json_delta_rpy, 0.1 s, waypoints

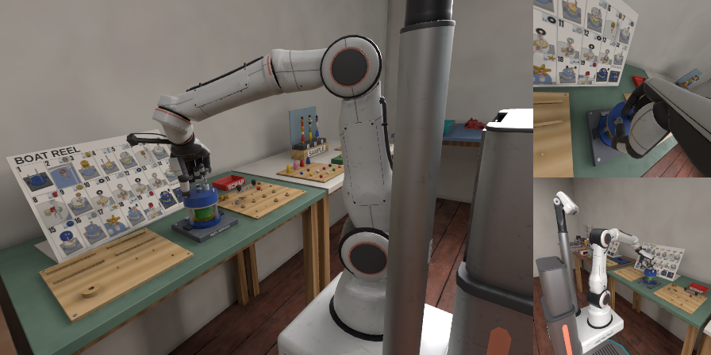R 603 87 129, 4 -3 -100, 77 -64 5, 10, tips 24 44 155, 25 89 157, 9 62 105, -14 57 93, -30 56 84. Base. Camera -160 533 426, 66 -69 -30, -74 -67 -8

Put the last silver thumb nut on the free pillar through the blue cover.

{"arm": {"position": {"x": 1.7, "y": -10.9, "z": 27.3}, "rotation": {"roll": 0.0, "pitch": 0.1, "yaw": 0.0}, "thumb": {"thumb_x": 0.1, "thumb_y": -0.1, "thumb_z": 0.0}, "index": {"index_x": 0.0, "index_y": -0.3, "index_z": 0.0}, "middle": {"middle_x": 0.0, "middle_y": 0.2, "middle_z": 0.3}, "ring": {"ring_x": -0.5, "ring_y": -0.2, "ring_z": 0.1}, "little": {"little_x": 0.4, "little_y": 0.1, "little_z": 0.3}}, "base": {"forward": 0.2, "left": 0.2, "turn_left": 0.0}}
